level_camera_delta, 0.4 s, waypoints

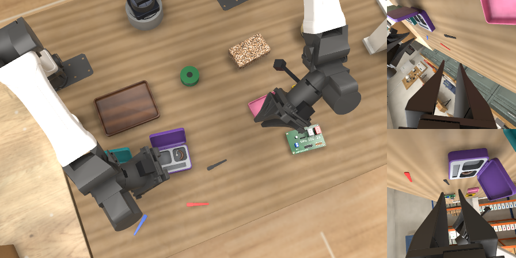R -82 867 116, 66 70 27, -39 1 92, 22. L 163 853 242, -62 56 -55, 78 54 -33, 22. Camera 1817, 0 97 25, 100 0 0

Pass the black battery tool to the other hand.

R478491497502501494500 L475511475486525483500
